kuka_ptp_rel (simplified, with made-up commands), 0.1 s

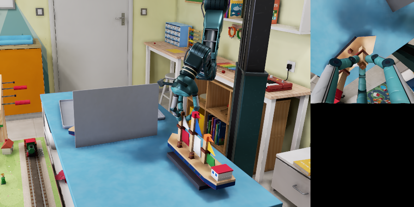R joints -77 31 93 -21 -90 -152, 227 475 164, -1 -2 -100, -73 -68 2, 18, tips 0 -17 152, 15 9 152, -16 9 152. Torso joints 720. Base. Camera 289 1635 624, 3 -94 -34, -100 -5 3

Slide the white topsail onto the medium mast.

PTP_REL {A1 0.02, A2 0.07, A3 -0.21, A4 0.02, A5 0.14, A6 0.04}
GRIP(3.5)
